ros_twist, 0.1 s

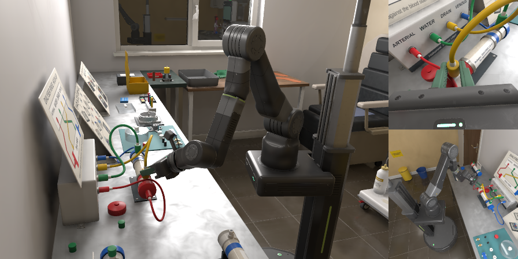R 579 214 128, 74 -47 -49, -54 -84 -1, 22. Base. Camera 489 1223 663, -6 -93 -36, -100 5 3

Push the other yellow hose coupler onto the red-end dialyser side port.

twist: {linear: {x: 0.004, y: 0.002, z: -0.003}, angular: {x: 0.00, y: 0.00, z: 0.00}}
gripper: {position: 0.038}
cmd_vel: {linear: {x: 0.000, y: 0.000}, angular: {z: 0.00}}
